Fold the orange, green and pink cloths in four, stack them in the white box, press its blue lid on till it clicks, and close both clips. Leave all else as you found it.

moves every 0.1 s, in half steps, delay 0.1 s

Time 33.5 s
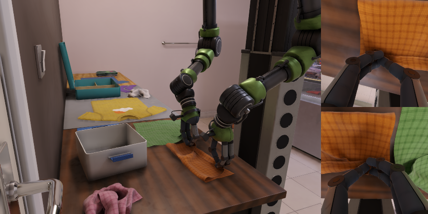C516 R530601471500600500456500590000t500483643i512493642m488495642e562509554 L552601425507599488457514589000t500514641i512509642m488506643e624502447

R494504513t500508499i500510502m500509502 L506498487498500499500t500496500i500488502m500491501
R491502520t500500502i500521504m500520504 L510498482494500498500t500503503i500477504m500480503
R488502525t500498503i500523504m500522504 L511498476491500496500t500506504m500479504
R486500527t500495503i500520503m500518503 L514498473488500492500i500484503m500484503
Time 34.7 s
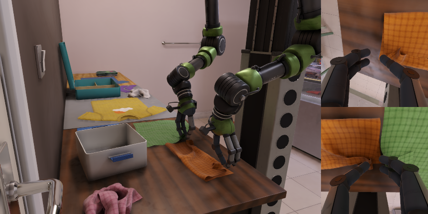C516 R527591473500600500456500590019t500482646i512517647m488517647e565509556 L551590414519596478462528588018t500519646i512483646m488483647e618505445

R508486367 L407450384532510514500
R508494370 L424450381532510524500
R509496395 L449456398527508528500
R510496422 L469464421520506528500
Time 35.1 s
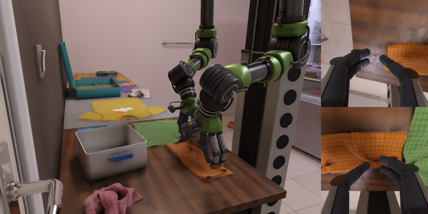C516 R528589453500600501456499590018t500482646i512517647m488517647e554512543 L535582397511599494465510593018t500519646i512483646m488483647e597511441

R508498457 L485478454
R505498482
hold
L500498500499500502500
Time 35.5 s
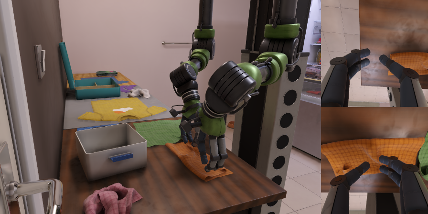C516 R529589445500600501456500590018t500482646i512517647m488517647e552512539 L532579389500600500467500594018t500519646i512483646m488483647e593511438

L500498500
hold
hold
R490500518t500492500i500507500m500507500 L503506521499496497500t500508499i500492500m500492500
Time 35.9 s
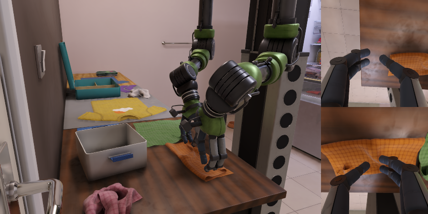C516 R529589445500600500456500590018t500482646i512517647m488517647e552512539 L532579389500600500467500594018t500519646i512483646m488483647e593511438

R478500536500502500500t500491500i500509500m500509500 L506514545496494495500i500491500m500491500
R461500561 L508524578494492491500t500507500m500492500
R450500577 L511532604491488489500
R444508583499502502500 L512540622491486489500
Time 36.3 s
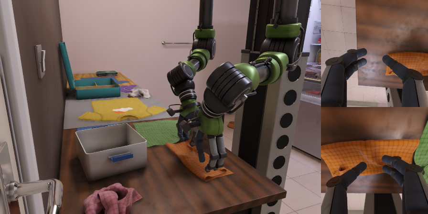C516 R525589451501600500456500590035t500474646i512525647m488525647e555512542 L533581396503600498464503593034t500526645i512475646m488475647e599510442

R448522581500504500500 L516548627491484492500
R457536567 L512562603498486499500
R466548550 L512576571504488505500
R480554530 L507578536508492510500
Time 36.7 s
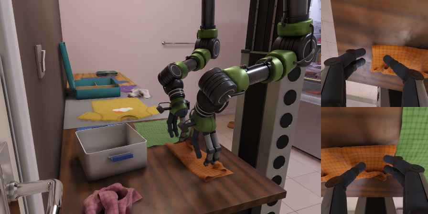C516 R516592463501600500458501591036t500473646i512526647m488526647e559511545 L535590415508599494457509590035t500527646i512474646m488474647e610508443

R490554515 L506570516508496513500
R497548505 L502554504508498513500
R499538502 L502542501507498512500
R502524501 L502526501
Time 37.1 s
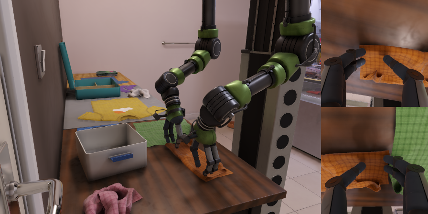C516 R514601466501600500458500591036t500473646i512526647m488526647e557511542 L535601418502600499454502589035t500527646i512474646m488474647e608508444

hold
hold
R502508501
Lt500501500
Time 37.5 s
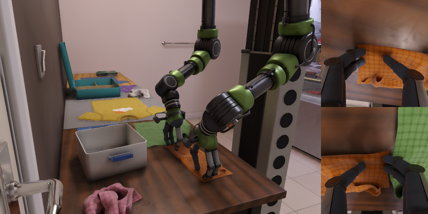C516 R514602466500600500458500591036t500473646i512526646m488526646e557511542 L535602418500600500453500588035t500527646i512474646m488474646e608508444

Li500499501
Rt500506499i500495500m500496500 Lt500495500i500504501m500504501
hold
Rt500505500m500496500 Li500505500m500504500
Rt500504500i500496500m500496500 Lt500495500i500505500m500505500
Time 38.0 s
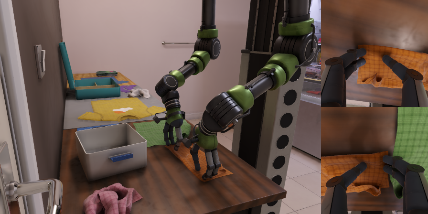C516 R514602466500600501458499591031t500477645i512524646m488524646e557512542 L535602418500600500453500588031t500524646i512476647m488475647e608508444

Rt500504500i500496500m500496500 Lt500495500i500505500m500505500
Rt500505500i500496501 Lt500494500i500505500
Rt500505500m500497501 Lt500499499i500505500m500504500
Rt500501500i500496501m500497501 Li500505500m500504500
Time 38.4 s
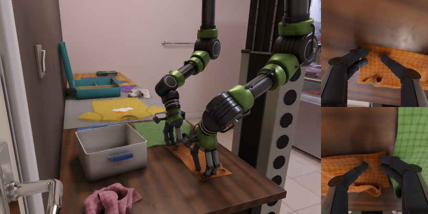C516 R514602466500600500458500591024t500479646i512520646m488520646e557512542 L535602418499600500453500588023t500521646i512482646m488480646e608508444

R502508504500500500500t500500499i500496500m500496500 Li500504500m500504500
Ri500495500m500496500 Li500504500m500504500
Ri500496500m500496500 Lt500500501i500504501m500503501
Ri500496501m500496501 Lm500503501
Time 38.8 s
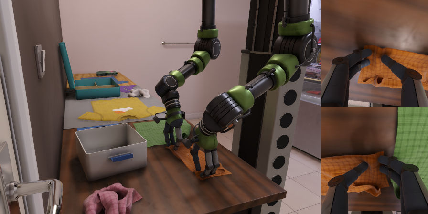C516 R514602466500600500458500591020t500478645i512515646m488516646e557512542 L535602418500600500453500588019t500522645i512487646m488485646e608508444

Rt500500501i500497501m500497501 Li500504501m500503501
Rt500500501i500497501m500497501 Li500505500m500504500
Ri500496501m500496501 Lt500500499i500505500m500505500
Rt500500499i500496500m500496500 Li500505500
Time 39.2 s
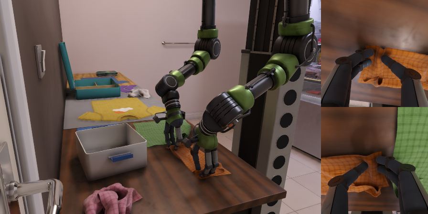C516 R514602466500600500458500591016t500478646i512511646m488512646e557511542 L535602418499600500453500588015t500522646i512492647m488489646e608508444

Ri500495500m500496500 Li500505500m500504500
Ri500496500m500496500 Li500504500m500504500
Ri500496501m500496501 Lt500501501i500504501m500503501
Ri500497501m500497501 Li500504501m500503501
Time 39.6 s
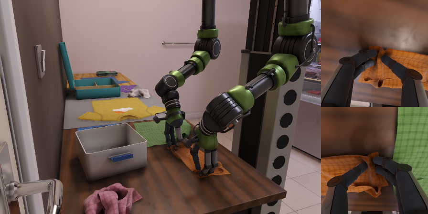C516 R514602466500600500458500591011t500477645i512505646m488506646e557512542 L535602418499600500453500588010t500523645i512497646m488494646e608508444

Rt500499500i500497501m500497501 Lm500503501
Ri500497501m500497501 Lm500504500
Rm500497501 Lt500499500m500499500
Rt500505499i500498499m500498499 Lt500488496i500508496m500507497
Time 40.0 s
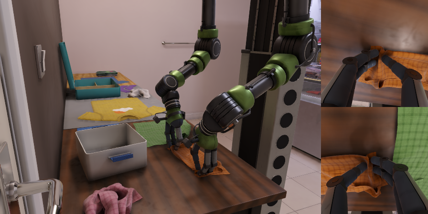C516 R514602466500600500458500591007t500476645i512500646m488501646e557511542 L535602418499600500453500588007t500523646i512500646m488498646e608508444

Rt500517494i500490495m500491495 Lt500477490i500516491m500514492
Rt500527488i500483490m500484490 Lt500471486i500520487m500519489
R504494501501500498500t500528487i500483490m500483490 L502492501499502497500i500518489
R513472499502502497500 L504470505499504494500
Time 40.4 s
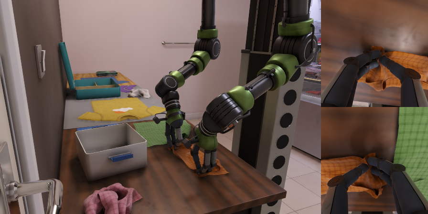C516 R514603466501600500458501591000t500481643i512495643m488497643e557512542 L535603418500600501453499589000t500517643i512504644m488504642e608508444

R527442504506506492500 L510442510501510488500
R544412510507512486500 L523414513503518478500
R556392517508514481500 L534392514504524473500
R563382521509512480500 L543380515503522471500
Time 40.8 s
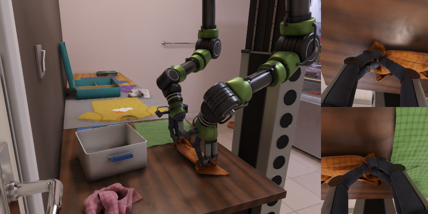C516 R520591467507600502463500593000t500483643i512495643m488497643e560511547 L538591420509600501461502592000t500516643i512504644m488504642e611507444

R563380521508508481500 L550378515501518474500
R560380522507506483500 L555380518499510477500
R553392522505502486500 L553392519497506483500
R544412518505500489500 L543410515497502486500
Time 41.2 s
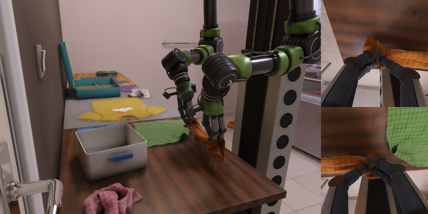C516 R530572470516598505467500594000t500483643i512495643m488497643e564509554 L546572423521598500469506595000t500516643i512504644m488504642e616505445

R530440513503500492500 L531438511497502491500
R517468507 L518466505
hold
hold
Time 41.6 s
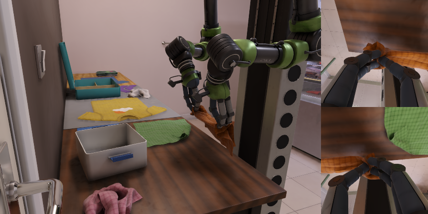C516 R534564471520598506467500594000t500483643i512495643m488497643e565508556 L550564424525597499470509595000t500516643i512504644m488504642e619504446

hold
hold
hold
hold
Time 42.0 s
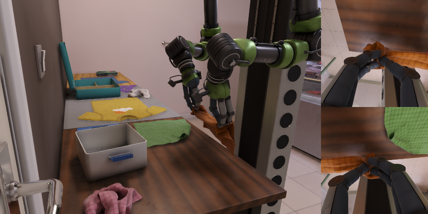C516 R534564471520598507467500594000t500483643i512495643m488497643e565508556 L550564424525597499470509595000t500516643i512504644m488504642e619504446

hold
hold
R491522496499500504500 L491522496499498504500
R478546493497500508500 L478546493499498509500
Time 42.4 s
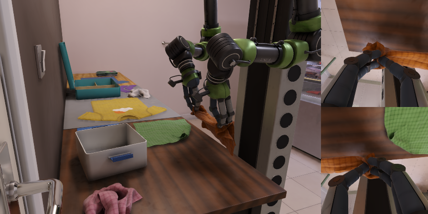C516 R534565471519598506467500594000t500483643i512495643m488497643e565508556 L550565424524597499470509595000t500516643i512504644m488504642e619504446

R457574485495500514500 L458574484497498515500
R437592479494500520500 L436592476497500522500
R415596472491500523500 L418596468496500527500
R403594465490500525500 L404594464499500530500
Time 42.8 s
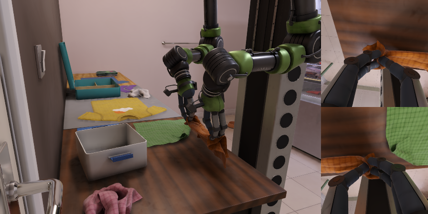C516 R525578468511599504467500594000t500483643i512495643m488497643e563510551 L541578421515599498468507595000t500516643i512504644m488504642e614506444

R397592464490500525500 L398590462499498530500
R397588464491500523500 L398588462500498532500
R402580467494500520500 L405580465500498524500
R414570470495500514500 L416570467500500517500
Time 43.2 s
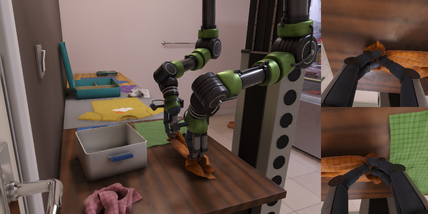C516 R508593462499600499466500594000t500483643i512495643m488497643e557512541 L524593415499600498467501594000t500516643i512505644m488504642e603510439

R429556476 L429556473
R445542482 L444542479
R465526488 L465526488
R483512496
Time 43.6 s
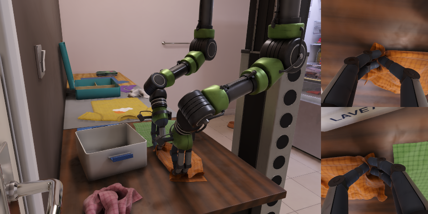C516 R497601458495600498466500594000t500483643i512495643m488497643e550512533 L514601411495600498467500594000t500516643i512505644m488504642e593512433

hold
hold
hold
hold
